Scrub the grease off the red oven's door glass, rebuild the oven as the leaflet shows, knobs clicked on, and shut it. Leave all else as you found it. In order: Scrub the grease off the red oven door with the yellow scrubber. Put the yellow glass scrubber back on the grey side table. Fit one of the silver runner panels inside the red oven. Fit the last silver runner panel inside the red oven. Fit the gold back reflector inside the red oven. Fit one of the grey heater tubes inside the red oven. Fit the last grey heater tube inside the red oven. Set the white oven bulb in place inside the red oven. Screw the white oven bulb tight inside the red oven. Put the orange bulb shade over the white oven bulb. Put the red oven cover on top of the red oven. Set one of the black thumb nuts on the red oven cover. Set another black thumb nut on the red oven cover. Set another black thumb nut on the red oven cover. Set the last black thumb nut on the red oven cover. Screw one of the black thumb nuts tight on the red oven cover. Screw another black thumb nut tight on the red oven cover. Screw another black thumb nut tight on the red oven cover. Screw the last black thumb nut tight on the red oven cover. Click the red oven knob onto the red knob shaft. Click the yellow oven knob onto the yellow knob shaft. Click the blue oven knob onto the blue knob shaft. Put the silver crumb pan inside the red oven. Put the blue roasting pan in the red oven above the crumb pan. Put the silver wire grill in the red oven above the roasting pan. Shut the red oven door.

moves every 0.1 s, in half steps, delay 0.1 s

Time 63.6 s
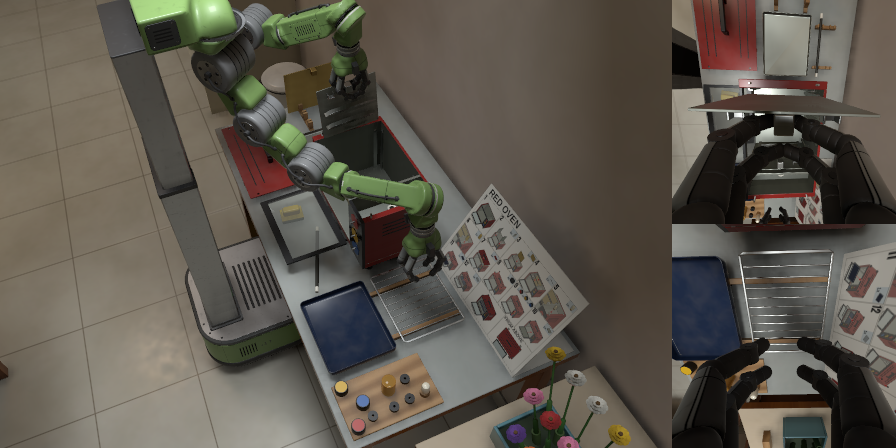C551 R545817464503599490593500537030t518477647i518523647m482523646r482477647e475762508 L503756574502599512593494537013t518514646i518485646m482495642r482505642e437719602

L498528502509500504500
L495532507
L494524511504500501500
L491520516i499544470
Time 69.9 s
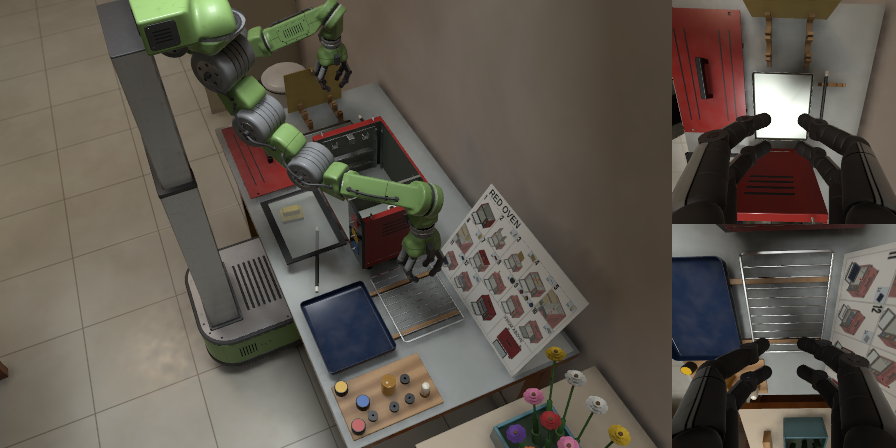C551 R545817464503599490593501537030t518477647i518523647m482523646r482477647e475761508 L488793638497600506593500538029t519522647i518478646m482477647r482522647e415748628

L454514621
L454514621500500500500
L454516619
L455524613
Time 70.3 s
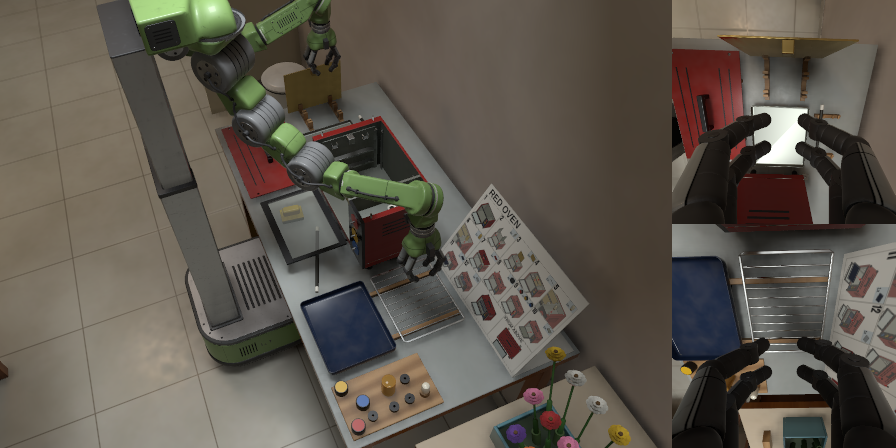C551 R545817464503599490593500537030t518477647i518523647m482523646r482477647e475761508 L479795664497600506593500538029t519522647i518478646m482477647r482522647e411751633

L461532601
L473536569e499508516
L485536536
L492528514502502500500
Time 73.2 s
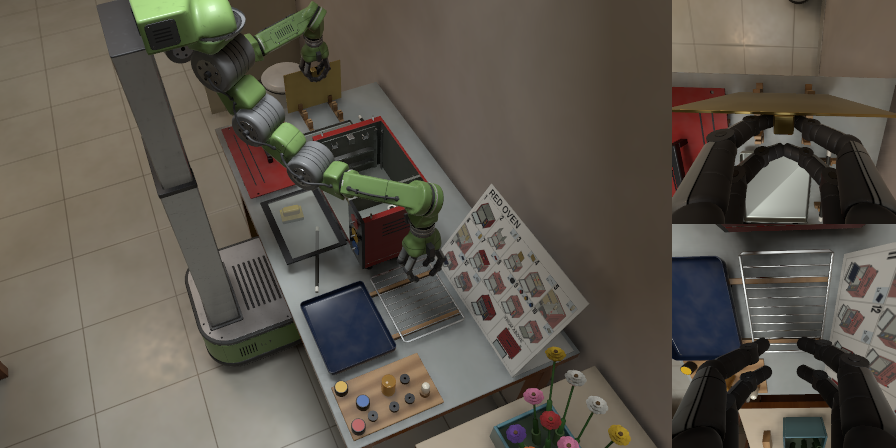C551 R545817464503599490593500537030t518477647i518523647m482523646r482477647e475761508 L472820682496599511593500537013t519514645i518485646m482495642r482505642e408761636

L496494501
L498476500
L500452498
L508428488500502500500
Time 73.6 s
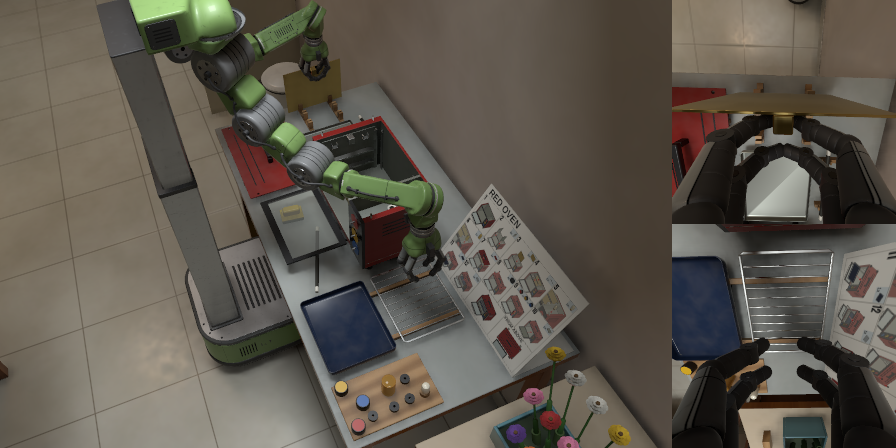C551 R545817464503599490593500537030t518477647i518523647m482523646r482477647e475761508 L472818682496599511593500537013t519513645i518484646m482495642r482505642e408760636

L522414475
L546414456498506500500
L569422438498508500500
L581426427500510500500
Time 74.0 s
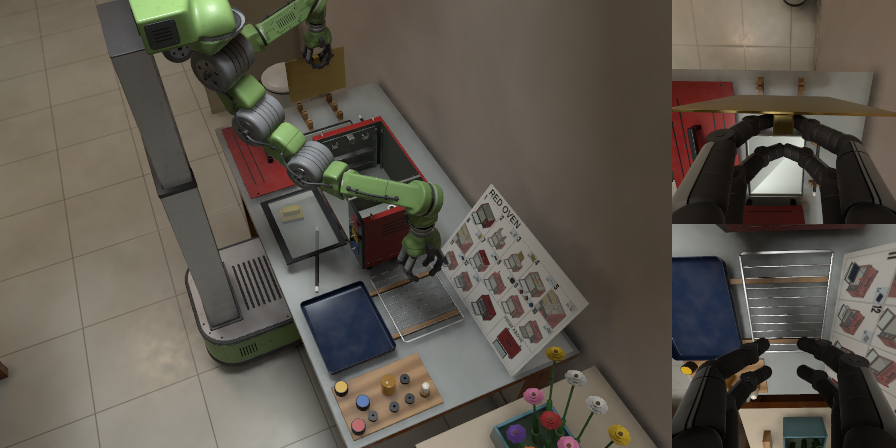C551 R545817464504599490593500537030t518477647i518523647m482523646r482477647e475761508 L477802677497599511594499535013t519513645i518484646m482495642r482505642e412754636

L583428425500510500500
L579428423498512500500
L577424424498516500500
L571420427498522500500
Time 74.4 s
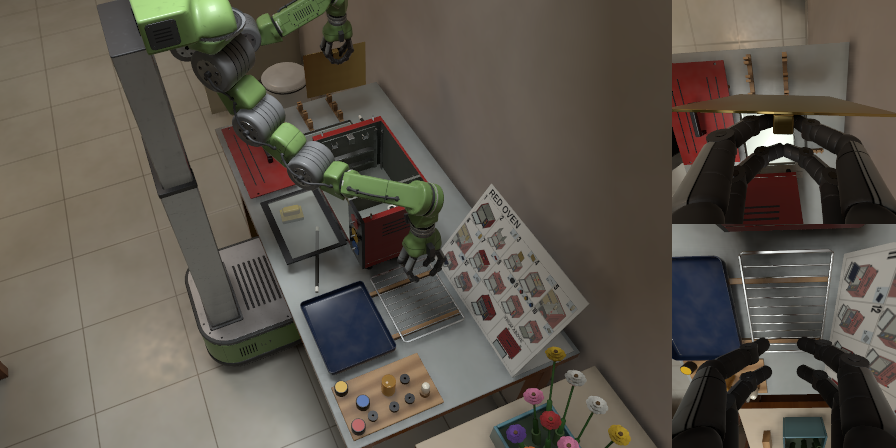C551 R545817464503599490593501537030t518477647i518523647m482523646r482477647e475761508 L495787661497599511596500528013t519513645i518484646m482495642r482505642e425744635

L570414429498530500500
L564410430498540500500
L560408429500546500500
L556410422500550500500
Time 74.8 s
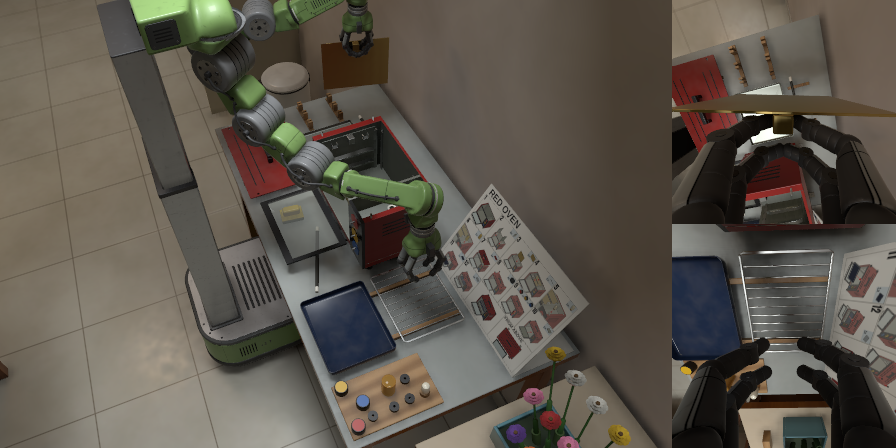C551 R545817464503599490593500537030t518477647i518523647m482523646r482477647e475761508 L511769645498599510600502506013t519513645i518484646m482495642r482505642e438729631

L550418413498552500500
L539438397498554500500e541454457
L528460382500554500500e532478447
L516482375500550500500e521492443
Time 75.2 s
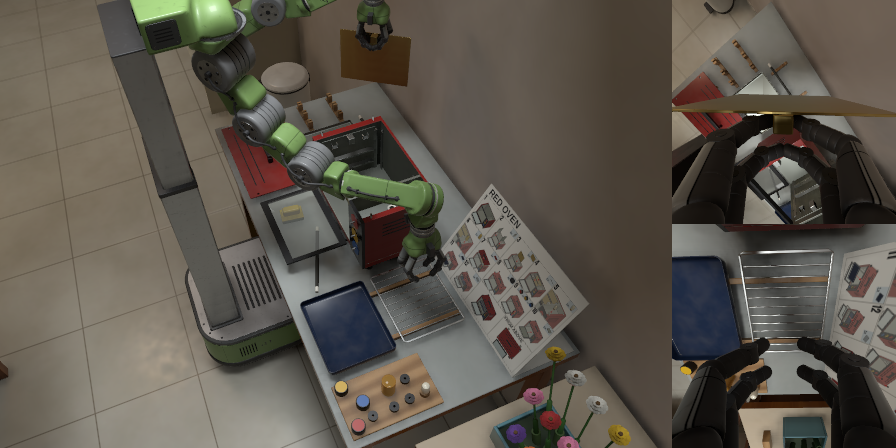C551 R545817464503599490593500537030t518477647i518523647m482523646r482477647e475761508 L522753625500599510595503468013t519513645i518484646m482495642r482505642e448715623

L507492370500550500500e515494440
L503500369500550500500
L503500369500550500500
L505500371502548500500
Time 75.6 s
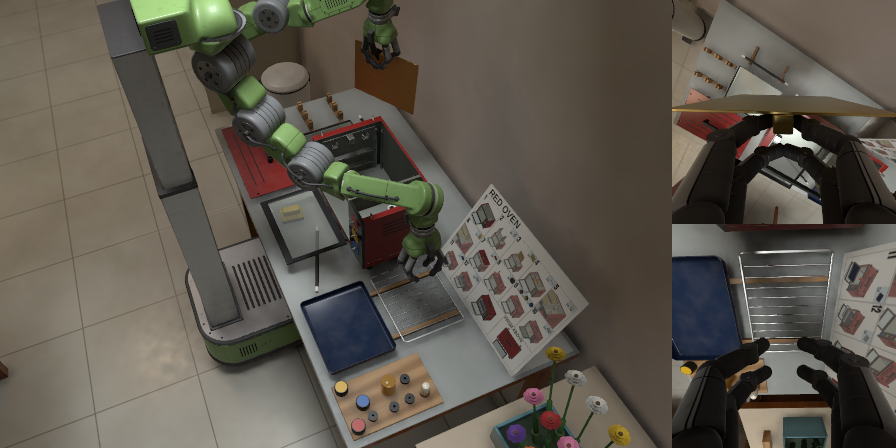C551 R545817464503599490593500537030t518477647i518523647m482523646r482477647e475761508 L525751597503599511576505435013t519513645i518484646m482495642r482505642e452713610

L506500373502546500500
L504504387500542500500
L502506406498536500500
L500512437498526500500
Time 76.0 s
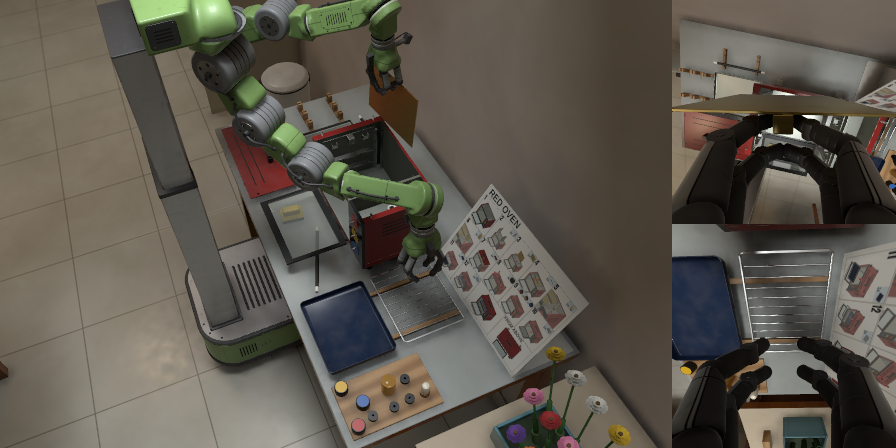C551 R545817464503599490593500537030t518477647i518523647m482523646r482477647e475761509 L526752570505599511550507413013t519513645i518484646m482495642r482505642e455710596

L499516462500516498500
L499516484
L498510498
hold
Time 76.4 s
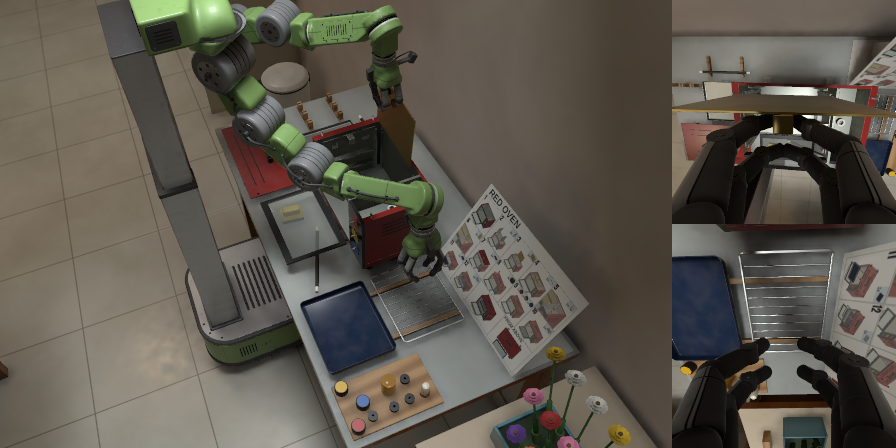C551 R545817464503599490593500537030t518477647i518523647m482523646r482477647e475761509 L527755560506599511537508407013t519513645i518484646m482495642r482505642e457710590

L496500503
hold
hold
hold
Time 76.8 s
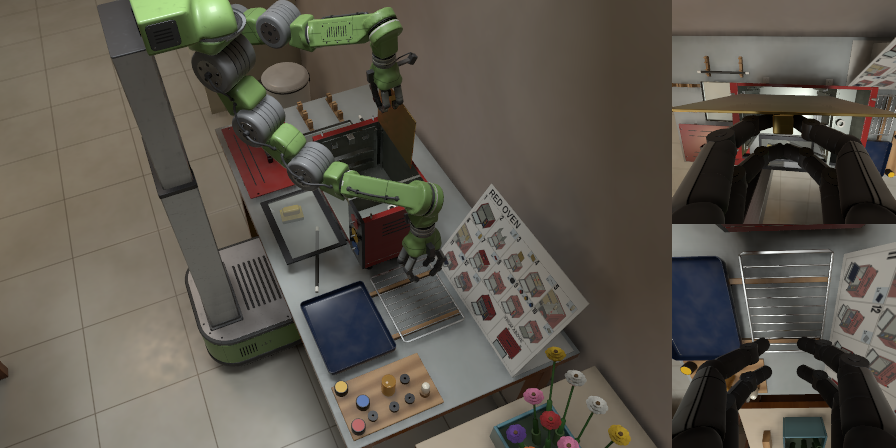C551 R545817464503599490593500537030t518477647i518523647m482523646r482477647e475761509 L527756560506599510538507408013t519513645i518484646m482495642r482505642e457711590

hold
hold
hold
L494498503
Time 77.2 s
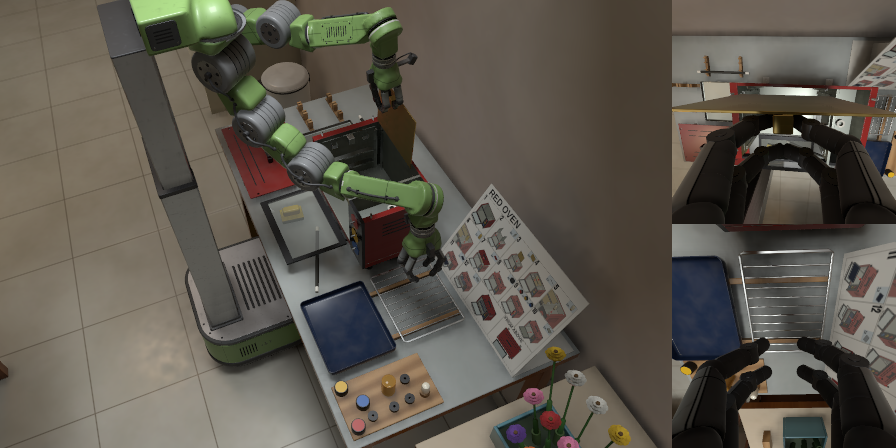C551 R545817464503599490593500537030t518477647i518523647m482523646r482477647e475761509 L527756560507599510538507408013t519513645i518484646m482495642r482505642e457711590

L493498503
hold
hold
hold
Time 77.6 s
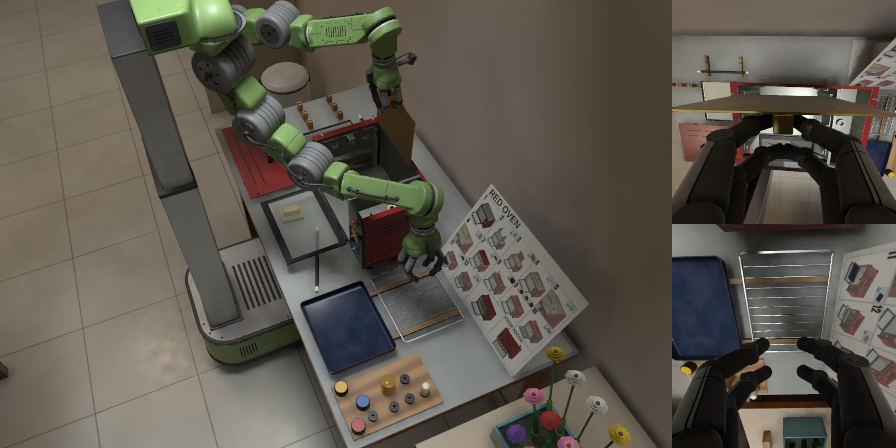C551 R545817464503599490593500537030t518477647i518523647m482523646r482477647e475761509 L527756560506599510538507408013t519513645i518484646m482495642r482505642e456711591

L498512502505502495500
L501528504508502490500
L503534506t500472484i500542472
L507526507
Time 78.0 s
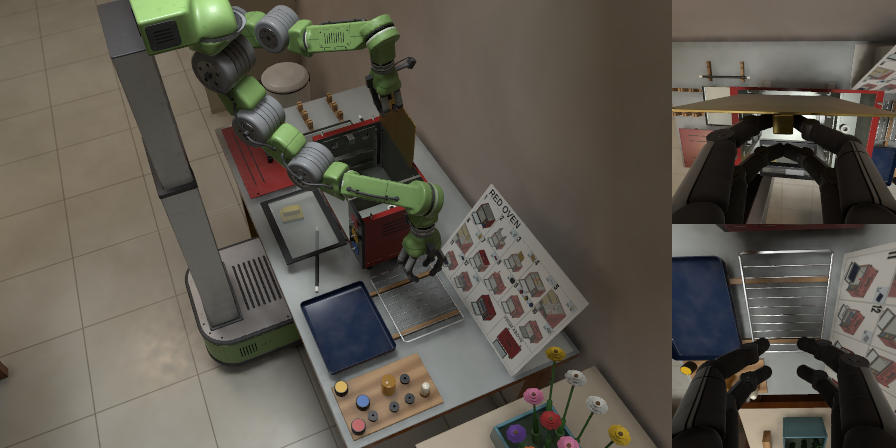C551 R545817464503599490593500537030t518477647i518523647m482523646r482477647e475761509 L528760560510599514537509408013t519513645i518484646m482495642r482505642e455714590

L510520508
L507514507
L503512506
L496512503
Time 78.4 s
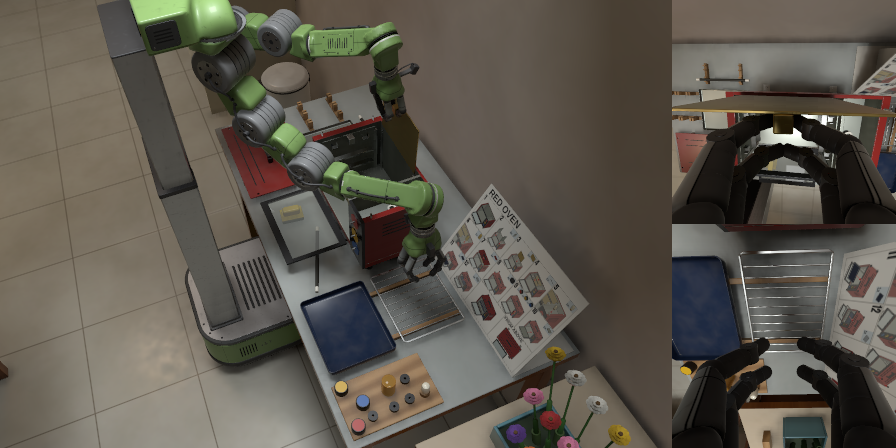C551 R545817464503599490593500537030t518477647i518523647m482523646r482477647e475761509 L530765561510599514537509408013t519513645i518485646m482495642r482505642e457717590

L494514501502500498500
L496510499
L499506494
L502502489498500498500
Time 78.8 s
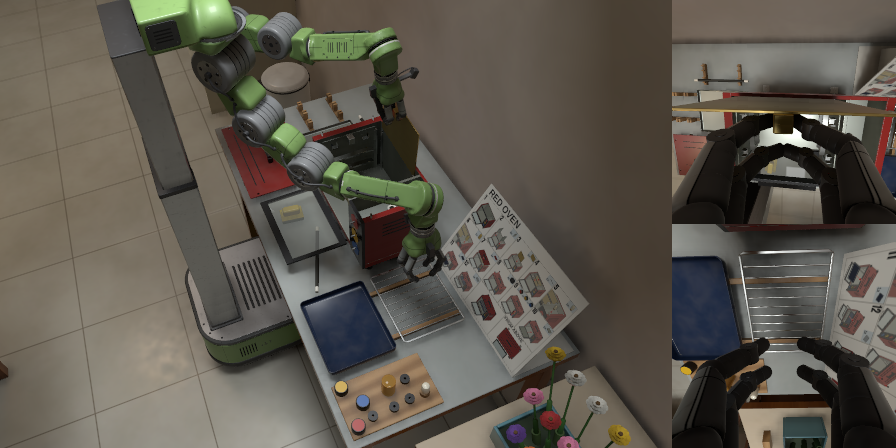C551 R545817464504599490593500537030t518477647i518523647m482523646r482477647e475761509 L530768561511598514537509408013t519513645i518485646m482495642r482505642e456719590

L500506498496500499500
L494510509493502497500
L491518518489502498500
L492520522490500500500
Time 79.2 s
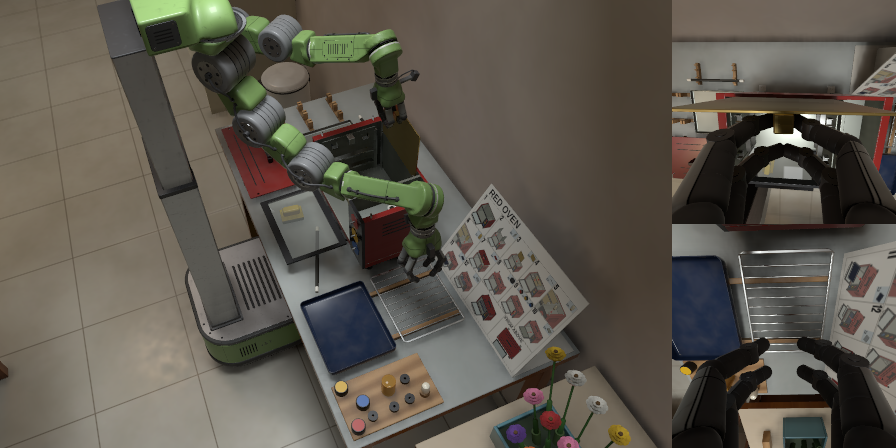C551 R545817464503599490593500537030t518477647i518523647m482523646r482477647e475761509 L531770561512599511536505407013t519513645i518485646m482495642r482505642e456721591

L493526516492500502500
L495526507496500503500
L496516503
hold
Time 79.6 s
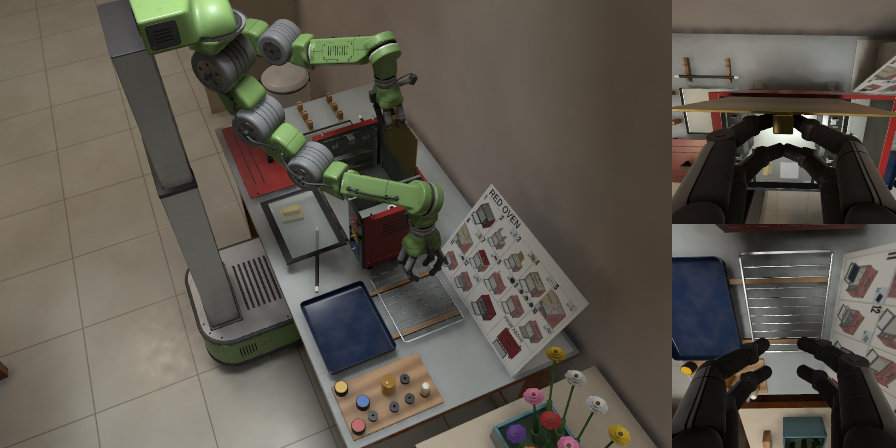C551 R545817464503599490593500537030t518477647i518523647m482523646r482477647e475761509 L530776563510599506537502407013t519513645i518485646m482495642r482505642e455727594

hold
hold
L494520503
L494544503
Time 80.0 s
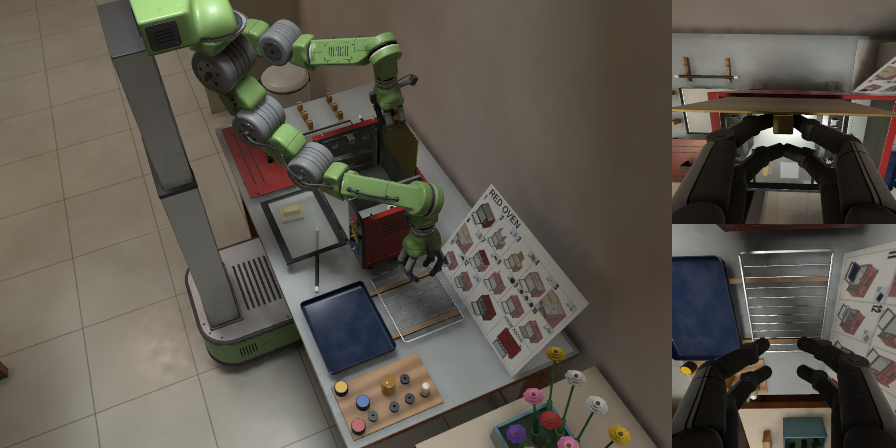C551 R545817464503599490593500537030t518477647i518523647m482523646r482477647e475761509 L530776563510599506537502407013t519513645i518485646m482495642r482505642e455727594

L496566503
L498576502
L496584501498500500500
L496582501
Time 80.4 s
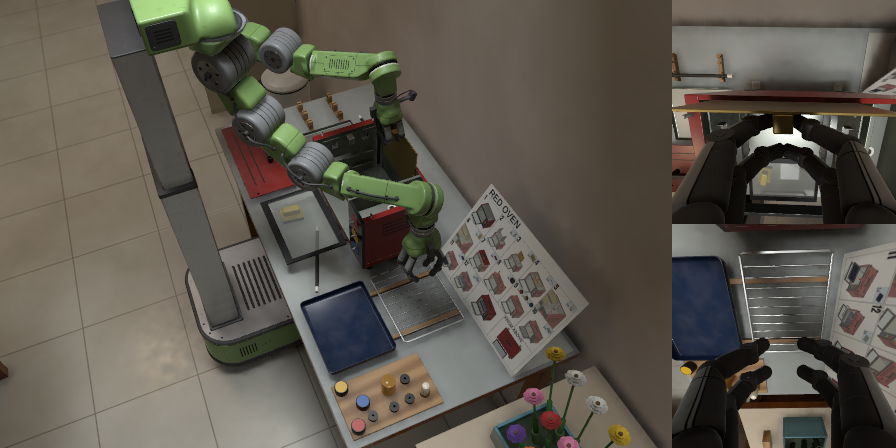C551 R545817464503599490593500537030t518477647i518523647m482523646r482477647e475761509 L530792563509599506537502407013t519513645i518485646m482495642r482505642e455734594

L496572503
L494558503
L496540501
L496524501
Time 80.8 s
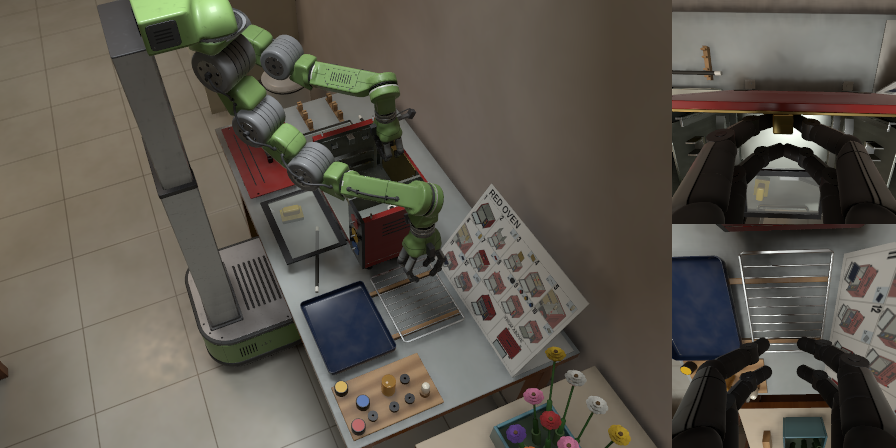C551 R545817464503599490593500537030t518477647i518523647m482523646r482477647e475761509 L530807563509599505537502407013t519513645i518485646m482495642r482505642e455739595

L496510501
Li500542471
hold
hold
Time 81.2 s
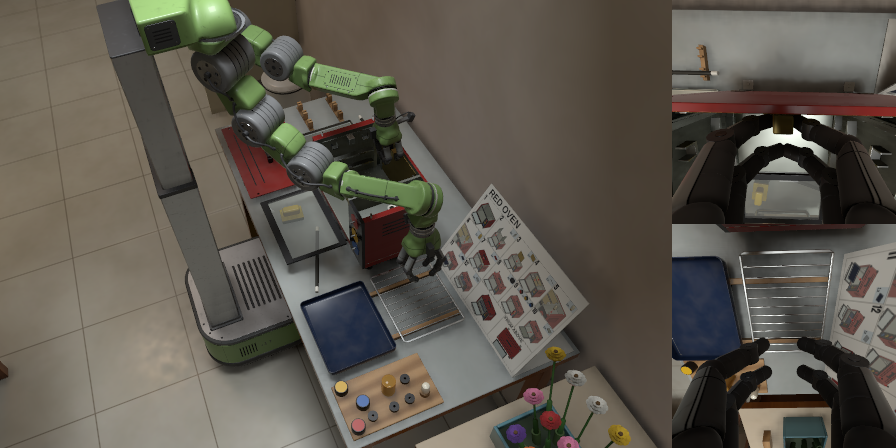C551 R545817464504599490593500537030t518477647i518523647m482523646r482477647e475761509 L530808563510599505537501407013t519513645i518484646m482495642r482505642e455740595

Rm500501500
Rt500493502i500508502m500508502r500493502
Rt500476504i500524504m500524504r500476504
Rt500462502i500540502m500540502r500460502
Rt500463498i500542498m500541498r500458498
Rt500472496i500529496m500529496r500471496
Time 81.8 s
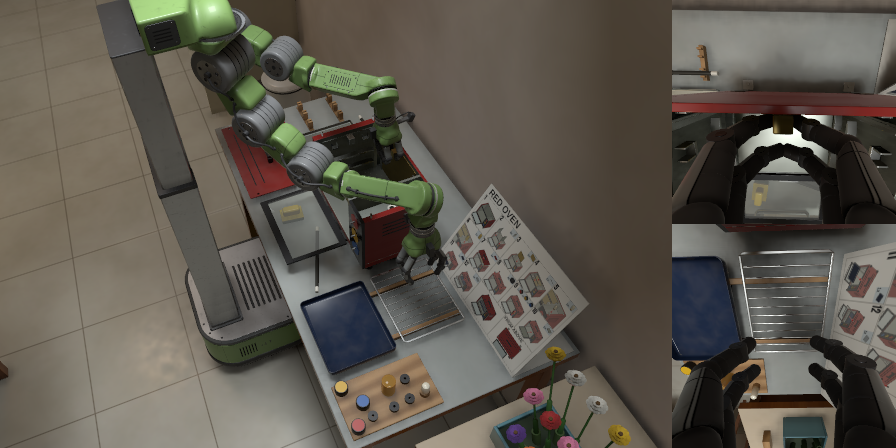C551 R545817464504599490593500537076t518453651i518545651m482545651r482455651e475761509 L530808563510599505537501407013t519513645i518484646m482495642r482505642e455740595

Rt500485496 Lm500529478r500471478
Rt500493498r500495498 Lr500471479
Rt500498499 Lm500527478r500473479
Rt500501500 Lm500527479
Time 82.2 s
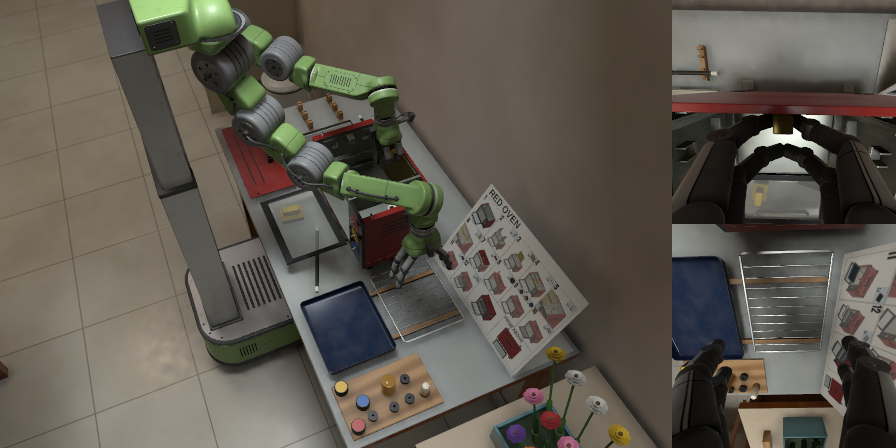C551 R545817464504599490593500537126t518426647i518573647m482574647r482427647e475761509 L530808563510599505537501407013t519513645i518484646m482495642r482505641e455740595

R498498500500494500500t500511501i500495500m500495500r500505500 L494504503500500502500t500484493i500526487m500516490r500484490
R496498503500480500500t500513500i500490499m500490499r500510500 L494502503t500498499i500503499m500501500r500499500
R494496503498462500500t500511500i500490500m500489500r500512500 Lt500501500i500499500m500498501r500502501
R495496505498444498500t500507499i500490499m500490499r500511499 Lt500501500i500499500r500502501
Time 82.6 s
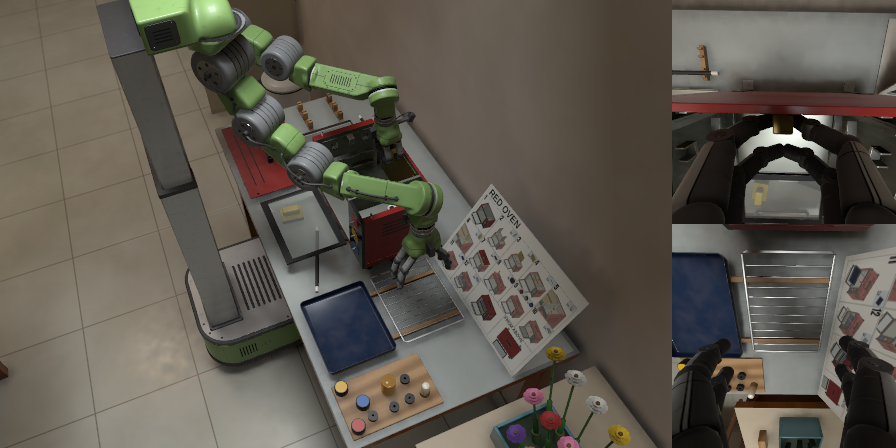C551 R545817464504599490590501543117t518435647i518568647m482568647r482432647e475761509 L530808563510599505537502407014t519514645i518483646m482494641r482505641e455740595

R495496507498428498500t500505500i500489500m500489500r500511500 Lt500502500i500499500m500498500r500502500
R491496508496416501500t500504500i500489500m500489500r500511500 Lt500502500i500499500m500498500r500502500
R491494506496410499500t500505500i500489500m500488500r500512500 L494488501t500506500i500495500m500491502r500509502
R491494506496408499500t500506500i500489499m500489499r500512498 L494468499t500507500i500496500m500489503r500511503
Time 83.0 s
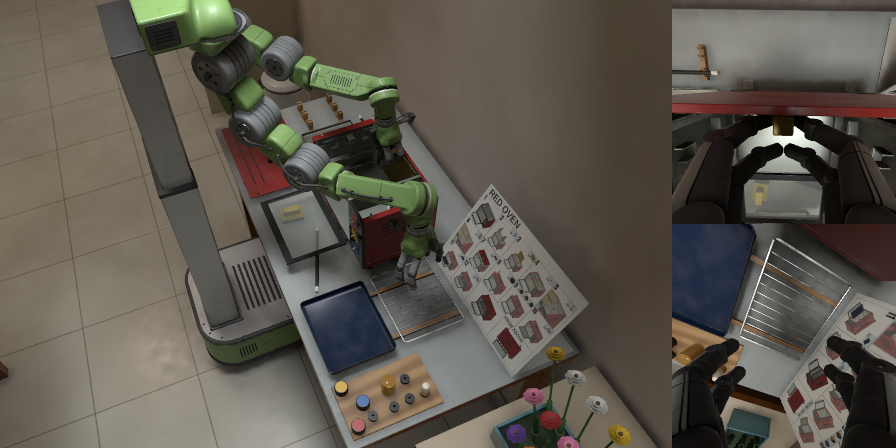C551 R544816466509599492558502581095t518443647i518555647m482554647r482446647e472763510 L530809563509599506537502407019t519517646i518481646m482492642r482508642e455740595

R493494507494408499500t500507500i500489495m500488494r500512493 L488442502500498500500t500504500m500490503r500511503
R493494507493408497500t500508500i500488489m500488488r500513487 L482416512500494500500t500501501m500493502r500507502
R491496508493408497500t500509498i500487486m500488486r500512487 L470418534498486498500m500496502r500504502
R491494508491408496500t500509494i500489489m500489490r500510491 L449448571496470499500m500497501
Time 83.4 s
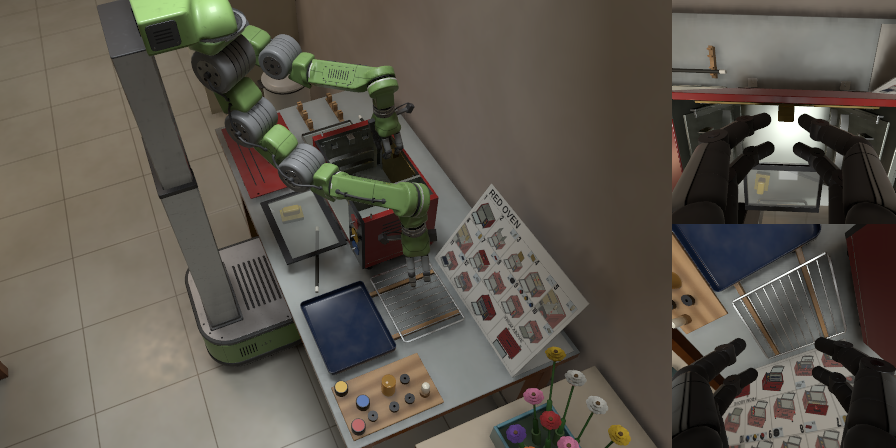C551 R543816467514599496494505600072t518451647i518539642m482538641r482463640e469764510 L529798564509599506538502408029t519523646i518478646m482481645r482520645e453739596

R491496508491408496500t500509491i500490494m500490495r500510496 L432478599496458501500r500502501
R494494509491410494500t500510488i500491498m500490499r500509499 L428492610496452501500r500501500
R493494507489410494500t500511489i500494499m500494499r500506499 L432500613498450498500
R493496505488408492500t500509493i500495499m500494499r500506499 L441510615498448498500
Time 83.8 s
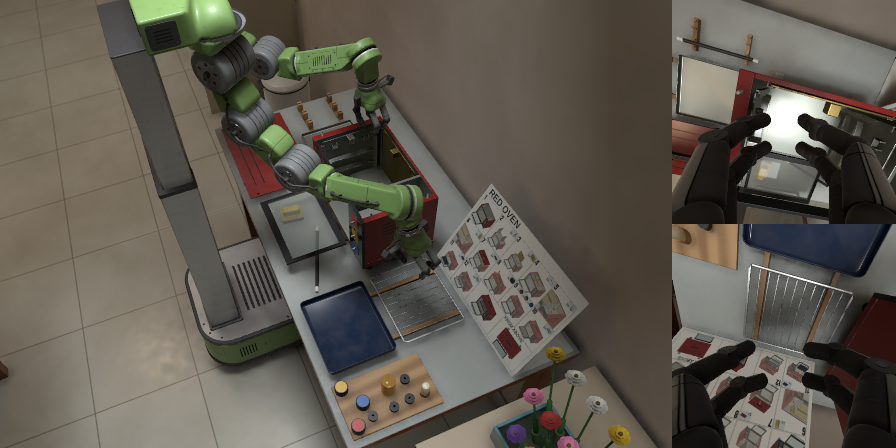C551 R542815468519598501433512574046t518464637i518526631m482525631r482476631e466764510 L517791582510599504561497421029t519522647i518477646m482478646r482522647e441747607

R493498503490410492500t500507497i500495500m500496500r500504500e497504494 L453522615496446501500
R493498505490418492500t500507500 L470538616496446501500
R497496505491432494500t500506500m500498500r500501500 L489554612496446501500
R497496505493450495500t500505500 L507566609496448499500
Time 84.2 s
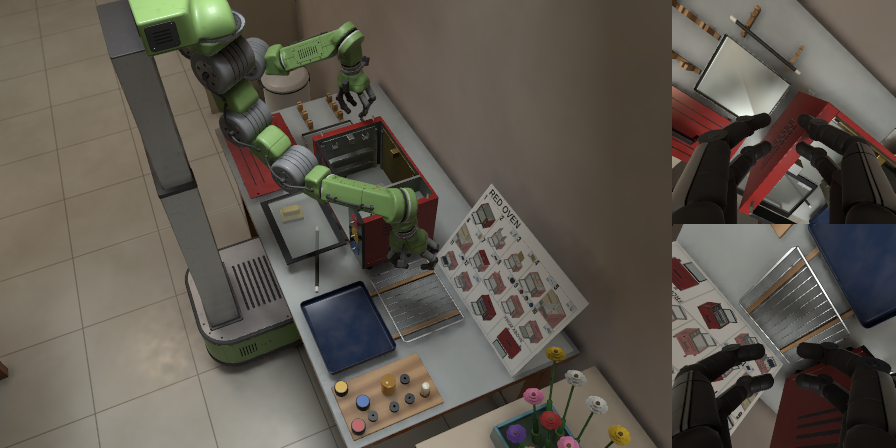C551 R541815470522597506404520518029t518475631i518520631m482520631r482481631e465765509 L508795606510599504586494450029t519522647i518477646m482478646r482522646e430756619

R496498503495470497500t500502500 L520576602496450499500
R496498501498484498500t500502499i500495498m500495498r500505498 L527580597496450499500
R498498500500492498500t500501500i500499500m500499500r500501500 L528584590498452498500
R498498500500496500500t500502500m500501500r500499500 L526588582497452496500e521510526
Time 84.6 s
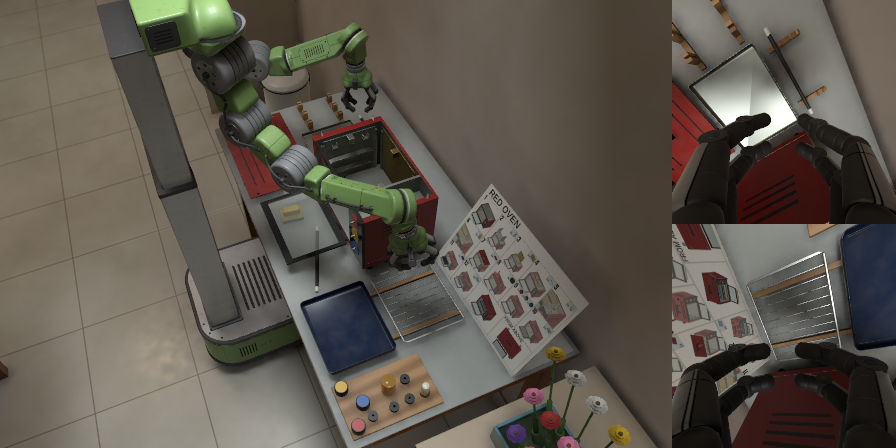C551 R541815470522597508403523491022t518480631i518518630m482518630r482482630e465764509 L512811628508600504599493486029t519522647i518477646m482478646r482523646e431763626

R496498501500498500500i500502501 L524596571497450496500
L521602553497452496500
L513592536497460496500
L507566517497472496500
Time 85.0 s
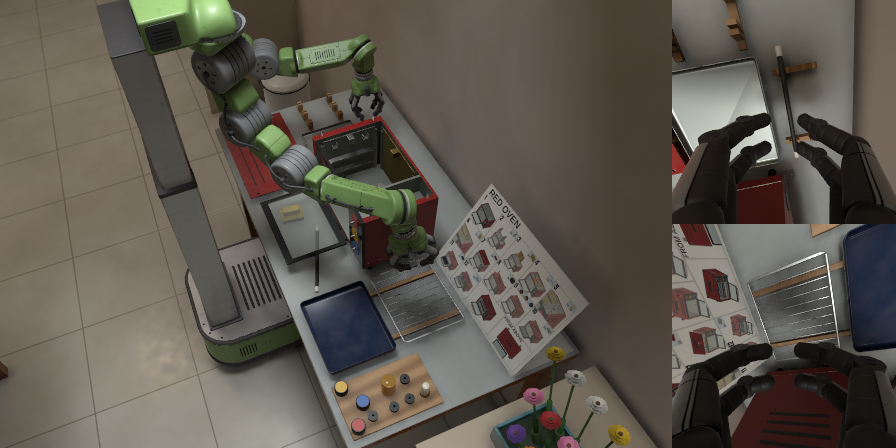C551 R541815470522597509403523489020t518482631i518518631m482518630r482482630e465764509 L517831642507600504597492522029t519522647i518477646m482478646r482523646e436765632

L503542506499482496500
L500522500501490496500
L498510498500496498500
L496504501
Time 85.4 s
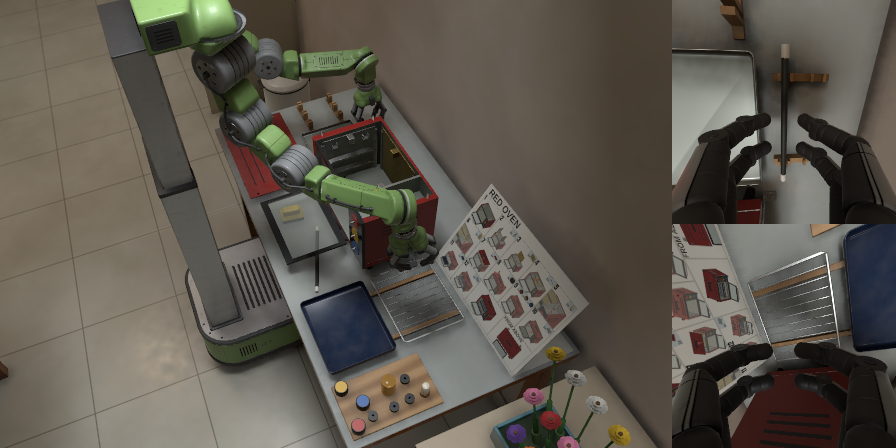C551 R541815470522597509403523489020t518482631i518518631m482519630r482481630e465764509 L519842645508600504593491536029t519522647i518477646m482478646r482523646e438766633

hold
hold
hold
hold
hold
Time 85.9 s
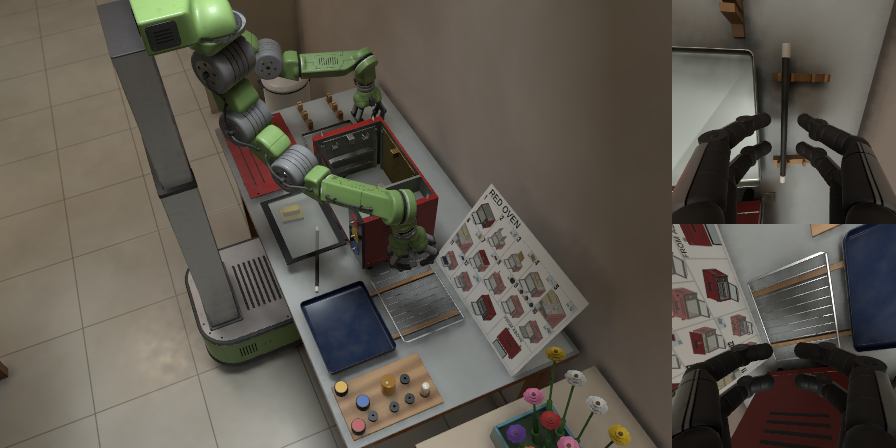C551 R541815470522597509403523489020t518482631i518518631m482519630r482481630e465764509 L519843645508600503593491537029t519522647i518477646m482478646r482523646e438766633

R496496503 L500498498
hold
hold
hold
L500514500t500496500i500504500m500504500r500496500
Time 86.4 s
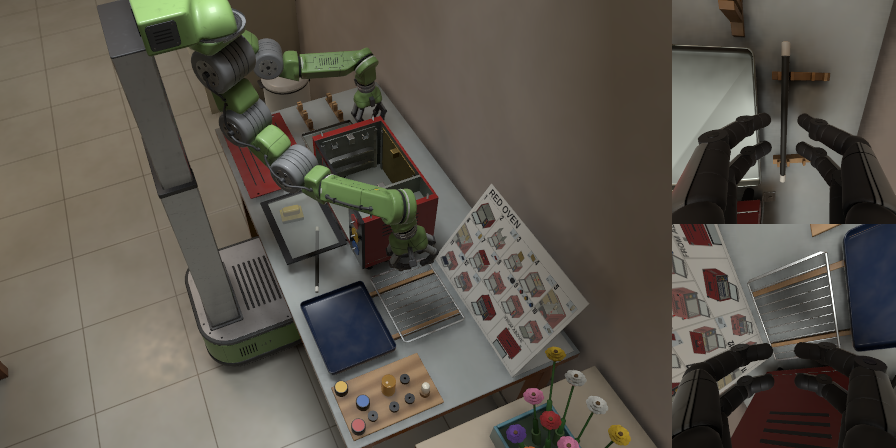C551 R541814470522597509403523489020t518482631i518518631m482519630r482481630e465764509 L519843644508600503593491537029t519522647i518477646m482478646r482523646e439766633

L502532500t500492498i500511497m500511497r500489497
L502546500t500498500i500501500m500501500r500499500
L502552500t500495498i500506498m500507498r500493498
L502546500t500502501i500498502m500497502r500502502
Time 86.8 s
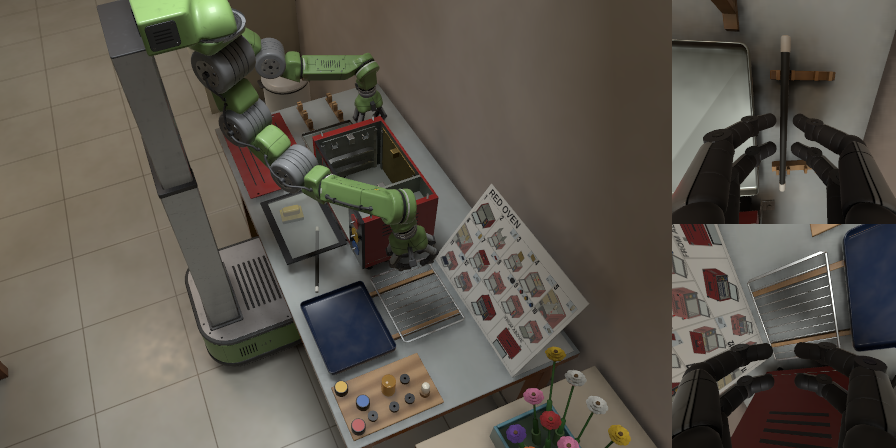C551 R541814470522597509403523489020t518482631i518518631m482519630r482481630e465764509 L520849644508600503593492537017t519517646i518484645m482484645r482516645e441766633

L500532502m500498501
L498516502
hold
Lr500501500
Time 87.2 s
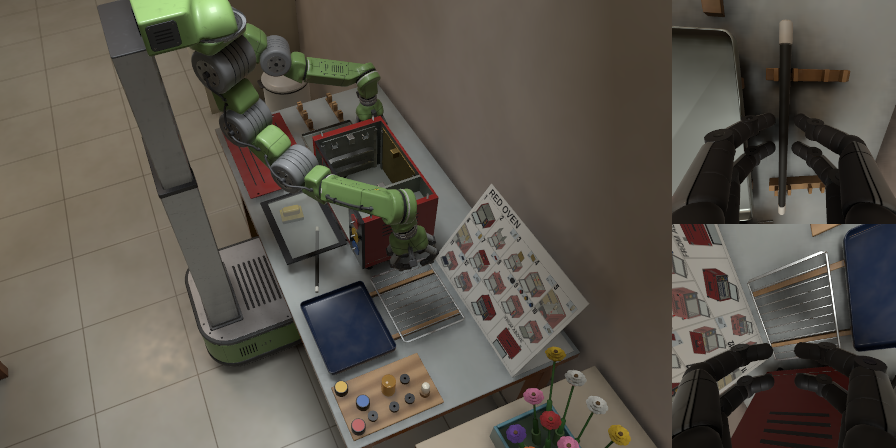C551 R541814470522597509403523489020t518482631i518518631m482519630r482481630e465764509 L521856644508600503593491537020t519518646i518482647m482482646r482518647e445764633

hold
L498498500
Lt500497500i500503500m500502500r500496500
Lt500495500i500506500m500504500r500494500
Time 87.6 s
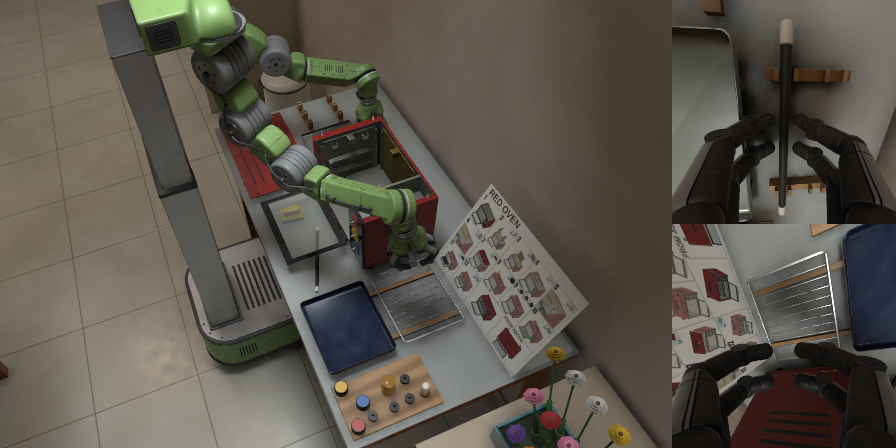C551 R541814470522597509403523489020t518482631i518518631m482519630r482481630e465764509 L521856644508600503593491537020t519518647i518482647m482482646r482518647e445764633

Lt500495500m500504500
Lt500495500i500506499m500504500r500494499
Lt500495500i500506499m500504500r500494499
Lt500495500i500501500m500504500
